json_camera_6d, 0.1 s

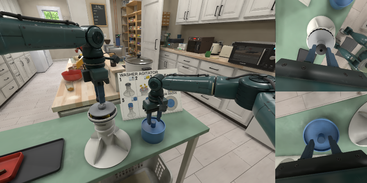R 82 146 585, 0 89 46, -91 18 -37, 44. L -142 23 441, -1 89 46, 54 40 -74, 31. Base. Camera 502, 0 -88 -47
{"right": {"position": [0.082, 0.146, 0.585], "rotation": [0.409, 0.421, -0.809, -0.912, 0.184, -0.365], "gripper": 0.044}, "left": {"position": [-0.142, 0.023, 0.441], "rotation": [0.843, -0.243, 0.480, 0.538, 0.395, -0.745], "gripper": 0.031}, "base": [0.000, 0.000, 0.000]}

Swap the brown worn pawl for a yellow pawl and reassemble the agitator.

{"right": {"position": [0.081, 0.160, 0.592], "rotation": [0.409, 0.422, -0.809, -0.912, 0.184, -0.365], "gripper": 0.044}, "left": {"position": [-0.143, 0.028, 0.444], "rotation": [0.788, -0.280, 0.549, 0.616, 0.369, -0.696], "gripper": 0.000}, "base": [0.000, 0.000, 0.000]}
